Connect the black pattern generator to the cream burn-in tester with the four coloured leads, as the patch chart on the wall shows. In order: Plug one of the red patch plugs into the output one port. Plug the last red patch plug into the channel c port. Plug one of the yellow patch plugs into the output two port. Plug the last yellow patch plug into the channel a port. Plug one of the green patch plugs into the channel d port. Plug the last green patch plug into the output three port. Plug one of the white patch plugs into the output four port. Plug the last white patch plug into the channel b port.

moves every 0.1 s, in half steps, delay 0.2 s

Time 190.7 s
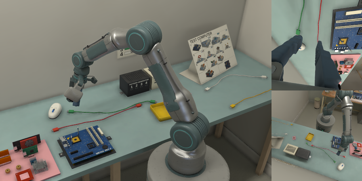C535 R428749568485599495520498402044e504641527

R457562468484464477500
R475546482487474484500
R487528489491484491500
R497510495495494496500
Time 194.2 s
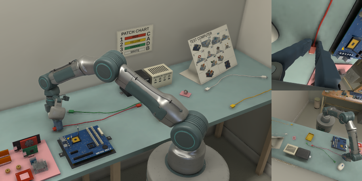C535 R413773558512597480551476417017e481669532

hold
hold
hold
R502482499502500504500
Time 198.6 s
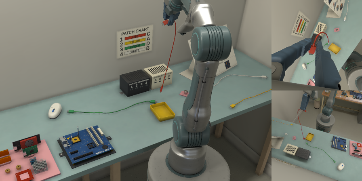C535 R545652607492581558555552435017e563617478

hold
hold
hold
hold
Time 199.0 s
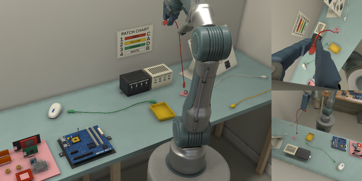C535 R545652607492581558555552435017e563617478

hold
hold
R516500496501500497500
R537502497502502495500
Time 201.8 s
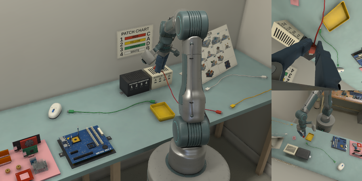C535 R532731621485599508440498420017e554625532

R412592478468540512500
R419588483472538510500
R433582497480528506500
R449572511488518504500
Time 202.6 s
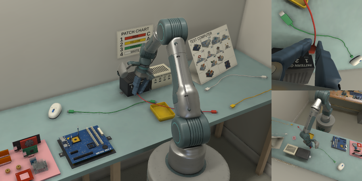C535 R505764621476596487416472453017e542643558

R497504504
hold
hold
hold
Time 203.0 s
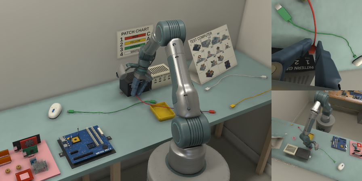C535 R505766622475596488417472452017e541645559

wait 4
R502498504
R505496509499502498500
R505496513
R504498512
R503498505
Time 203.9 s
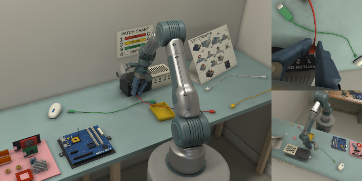C535 R505766624476596487416473453017e541645560

R503496501500500500500
hold
hold
R496498502
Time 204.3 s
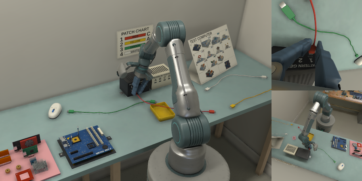C535 R506766625476596487416473453017e542646561

R494498505
R494498505499500498500
R497498504
R497500504
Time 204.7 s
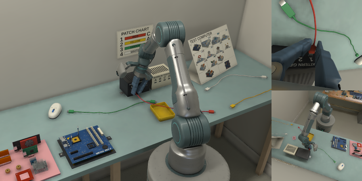C535 R505766626476596487416473453017e541647561

R497500504
R497500504
R496500505
hold
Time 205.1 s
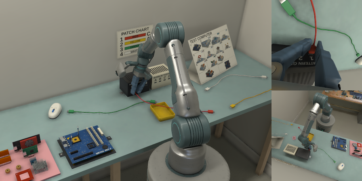C535 R504766627477596487416473453017e541648562

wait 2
R497500504501500502500
R497500506502500504500
R494498510
R492498511
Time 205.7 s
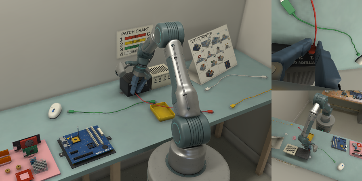C535 R504766628476596487416473454017e540648563

R492498511
R492498511
hold
hold
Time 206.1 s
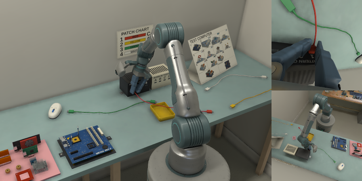C535 R503766629476596486416472453017e540649564

R496500505
R500500500
R501498497
hold
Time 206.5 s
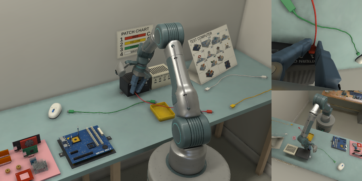C535 R503766629476596487416472453017e540649563

hold
R501498497500502500510
hold
hold
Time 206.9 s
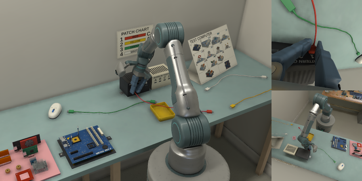C535 R503766629475596487416472453017e540648563

hold
hold
R500494496
R501488493
R502472490
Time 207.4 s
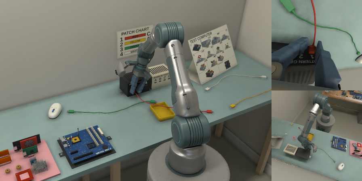C535 R503766628475596487416472454027e541648563

R506458490502502499504
R514452493506512499500
R525452496512524498508
R540446499517536498500
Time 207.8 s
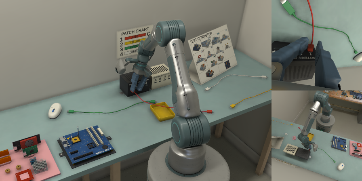C535 R504759627475596490414473456031e542643558

R554440499517544498504
R563442496518548500500
R568450496516550501503
R574458495517550502500
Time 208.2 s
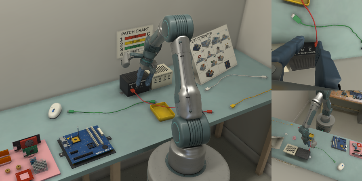C535 R513749627476597506405478477039e547635549

R580466497517550502500
R585474494515550503500
R585480494515550503500
R587484493516550505500
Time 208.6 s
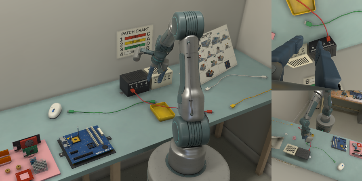C535 R531741626480594528404475513042e555625532

R586484491516548505500
R579486492515544503500
R569490494513538502500
R549494495508528503500
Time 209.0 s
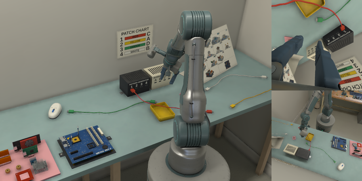C535 R548738625488589544415468541042e559621524

R532496497505518502500
R514498497
hold
hold
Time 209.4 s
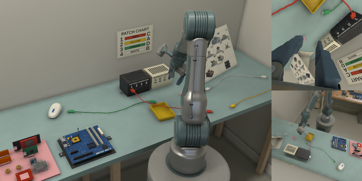C535 R556738625493587549422464552042e561620521

hold
hold
hold
hold
hold
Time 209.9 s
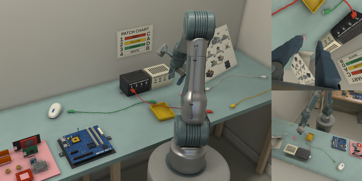C535 R556738625493587549422465552042e561620521

B497503500
B487510500
B475519500
R497494490 B469524500
B472523499
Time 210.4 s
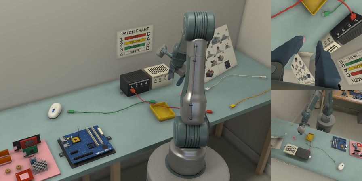C535 R554738622493587548422465552042e560620519

B482514499
hold
hold
hold
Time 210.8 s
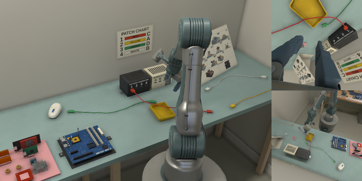C535 R549738609494587549422465552042e555620506

hold
hold
hold
hold
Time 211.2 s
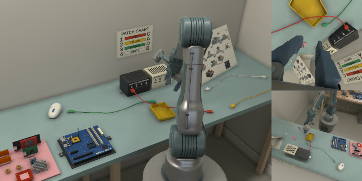C535 R550738610493587549422465552042e555620506

R513498495496506502500
R532500492494512505500
R562504490491524509500
R587508486486534512500
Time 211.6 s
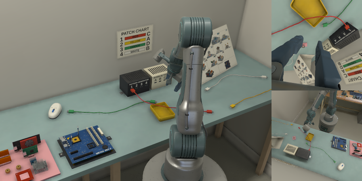C535 R552738609494588548424465555042e555620506

R604512484483542515500
R612518482481546516500
R614528481483550515500
R610540481484550513500
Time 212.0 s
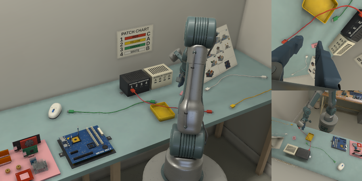C535 R573741607496592538447465578042e562622510

R597558483486552512500
R583574486488552511500
R563582487489548508500
R546578489491540505500
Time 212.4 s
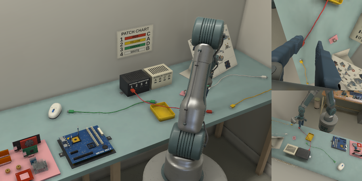C535 R592750604498595530478470593042e569625516

R528558492494530501500
R515534494496518500500
R507512496498508501500
hold
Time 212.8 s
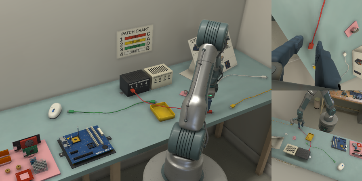C535 R601765603501597524504476597042e576632527

hold
hold
hold
hold
R503508501502500499496
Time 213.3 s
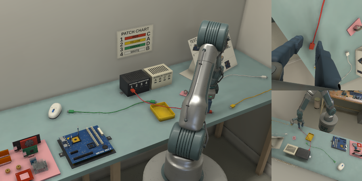C535 R602766603501597524506476597042e577633528

R509520504501502497487
R514532506
R515536508500502500485
R509534504
R503526501
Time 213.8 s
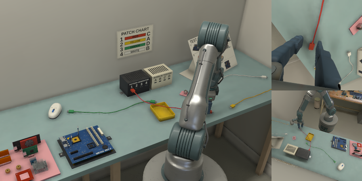C535 R603770604502597524507476597042e578635531

R499516498
R498512496
hold
hold
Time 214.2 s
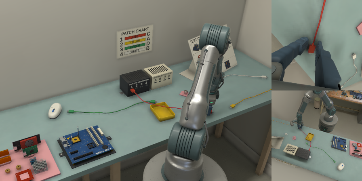C535 R605777605502597524507476597027e581639536

R500502500502500499474
hold
hold
hold
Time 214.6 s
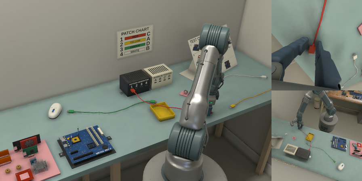C535 R605777605502597524507476597027e581639536

hold
hold
R499496498
R499486498
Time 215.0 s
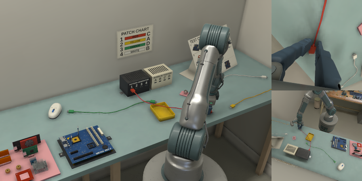C535 R605777605502597525507475597017e581639536

R499470498
R496456497
R496462497
R499478498
hold
